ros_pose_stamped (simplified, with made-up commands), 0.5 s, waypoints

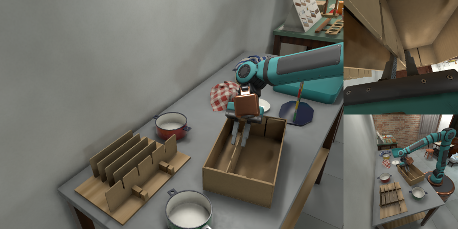R 646 12 77, -9 71 -70, -99 -13 0, 20. Camera 425 699 650, 47 -70 -54, -85 -52 -7
pose: {position: {x: 0.6459, y: 0.0118, z: 0.0774}, orientation: {x: -0.692, y: 0.609, z: 0.290, w: 0.257}}
gripper: {position: 0.0202}

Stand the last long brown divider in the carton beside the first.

pose: {position: {x: 0.6478, y: 0.0132, z: 0.0982}, orientation: {x: -0.692, y: 0.609, z: 0.290, w: 0.256}}
